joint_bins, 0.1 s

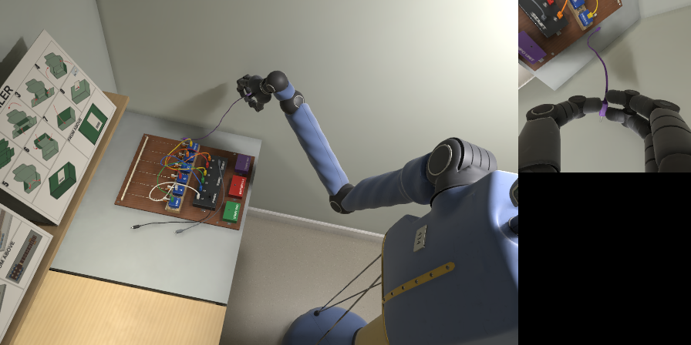R joints 14 15 35 113 -12 -98 15, 687 -727 334, 41 -42 -81, 64 -50 58, 4, tips 0 -15 159, 15 11 160, -15 12 160. Torso joints 936. Base. Camera 597 443 1557, -1 -56 -83, -98 -16 12

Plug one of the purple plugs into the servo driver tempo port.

129 130 128 134 127 131 131 0 128 128 128 128 128 128 128 128 128 128 128 128 128
